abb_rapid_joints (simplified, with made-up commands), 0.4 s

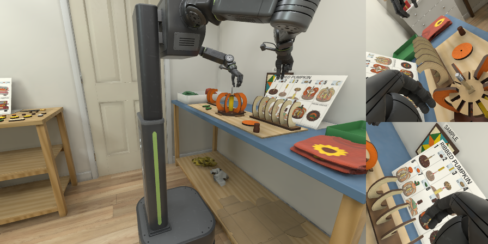R joints 55 66 -64 119 61 -56 23, 487 -212 1062, 0 0 -100, 86 52 0, 44, tips 13 11 104, 20 68 105, 5 68 106, -9 34 55, -18 33 50. L joints 80 48 -103 82 126 -47 -67, 536 176 996, -1 -6 -100, -16 99 -6, 20, tips 13 -23 104, 19 -55 106, 6 -56 105, -8 -34 55, -18 -32 50. Torso joints 859. Base. Camera -237 -845 1088, 33 90 -28, 94 -35 -1
T_ROB_R: MoveAbsJ [54.5,65.7,-63.7,119.4,61.1,-56.3,23.0], v10, fine, tool0;
T_ROB_R: g_MoveTo 44.2;
T_ROB_R: Set_thumb [12.6,11.0,104.4];
T_ROB_R: Set_index [20.1,67.7,105.3];
T_ROB_R: Set_middle [4.9,68.0,105.5];
T_ROB_R: Set_ring [-8.6,33.6,55.4];
T_ROB_R: Set_little [-18.3,32.5,50.5];
T_ROB_L: MoveAbsJ [80.0,47.6,-102.6,81.6,126.1,-46.7,-67.4], v10, fine, tool0;
T_ROB_L: g_MoveTo 19.8;
T_ROB_L: Set_thumb [12.7,-23.1,104.4];
T_ROB_L: Set_index [19.5,-55.3,105.5];
T_ROB_L: Set_middle [5.7,-55.7,105.5];
T_ROB_L: Set_ring [-8.0,-34.0,55.4];
T_ROB_L: Set_little [-17.9,-32.4,49.9];
Set_torso [858.8];
Set_base [0.0,0.0,0.0];

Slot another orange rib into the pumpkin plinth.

T_ROB_R: MoveAbsJ [54.6,65.7,-63.7,119.4,61.1,-56.4,23.0], v10, fine, tool0;
T_ROB_R: g_MoveTo 44.4;
T_ROB_R: Set_thumb [12.5,11.1,104.4];
T_ROB_R: Set_index [20.0,67.7,105.0];
T_ROB_R: Set_middle [4.9,67.9,105.5];
T_ROB_R: Set_ring [-8.7,34.4,54.7];
T_ROB_R: Set_little [-18.1,32.5,50.5];
T_ROB_L: MoveAbsJ [89.0,58.4,-116.6,92.8,114.8,-26.3,-31.7], v150, fine, tool0;
T_ROB_L: g_MoveTo 20.0;
T_ROB_L: Set_thumb [12.8,-22.8,104.5];
T_ROB_L: Set_index [19.4,-55.4,105.5];
T_ROB_L: Set_middle [5.7,-55.3,105.5];
T_ROB_L: Set_ring [-8.0,-34.0,55.6];
T_ROB_L: Set_little [-17.3,-32.4,49.3];
Set_torso [858.0];
Set_base [0.0,0.1,0.0];
